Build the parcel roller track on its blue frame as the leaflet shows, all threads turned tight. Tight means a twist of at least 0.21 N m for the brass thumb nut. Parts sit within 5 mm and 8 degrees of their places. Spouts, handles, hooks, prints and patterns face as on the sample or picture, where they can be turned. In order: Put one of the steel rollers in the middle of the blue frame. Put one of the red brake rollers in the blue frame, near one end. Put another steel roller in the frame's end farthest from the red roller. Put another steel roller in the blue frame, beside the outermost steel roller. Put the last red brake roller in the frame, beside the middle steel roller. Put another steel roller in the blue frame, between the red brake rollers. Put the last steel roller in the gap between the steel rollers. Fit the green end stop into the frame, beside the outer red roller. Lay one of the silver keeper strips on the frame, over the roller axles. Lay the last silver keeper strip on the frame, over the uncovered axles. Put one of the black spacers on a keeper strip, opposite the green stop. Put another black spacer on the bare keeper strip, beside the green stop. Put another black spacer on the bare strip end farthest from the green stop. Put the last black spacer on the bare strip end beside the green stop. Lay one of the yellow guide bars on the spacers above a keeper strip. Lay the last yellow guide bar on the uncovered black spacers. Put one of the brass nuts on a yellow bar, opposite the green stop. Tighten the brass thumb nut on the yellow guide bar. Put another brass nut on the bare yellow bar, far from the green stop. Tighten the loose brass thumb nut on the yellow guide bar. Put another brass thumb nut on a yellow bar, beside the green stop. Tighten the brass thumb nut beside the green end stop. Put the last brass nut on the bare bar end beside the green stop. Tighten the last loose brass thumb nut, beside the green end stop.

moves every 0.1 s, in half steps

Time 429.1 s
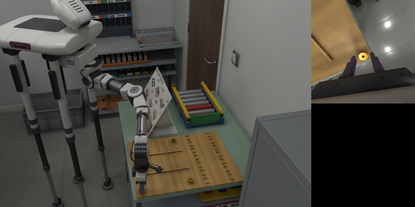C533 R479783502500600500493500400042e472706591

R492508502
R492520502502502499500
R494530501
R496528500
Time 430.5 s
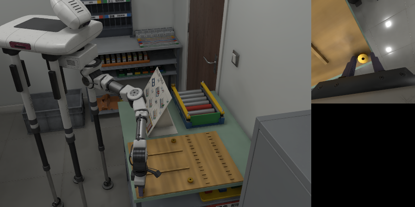C533 R477789502501600501492501400042e471709590

hold
hold
hold
hold
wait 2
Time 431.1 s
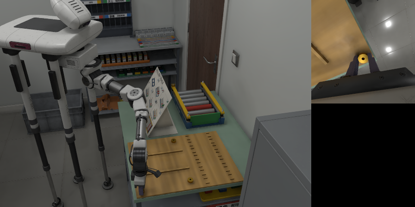C533 R477789502501600501492501400027e471709590

R500492500
R500482500
R502462499
R500446500e503466510
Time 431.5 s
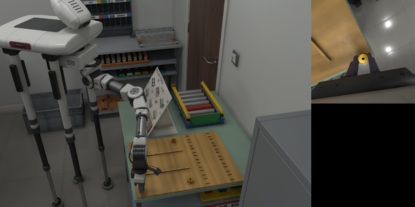C533 R477783502501600500492500400027e472707591

R500432500e502458508
R500430500e501460506
R500444500500500500500
R500466500
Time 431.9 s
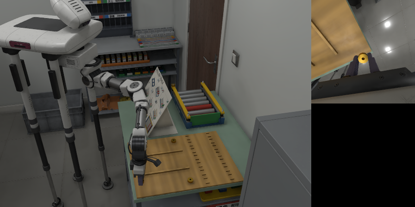C533 R477771502501600500492500400027e472700592

R500484500
hold
hold
hold
B499502500
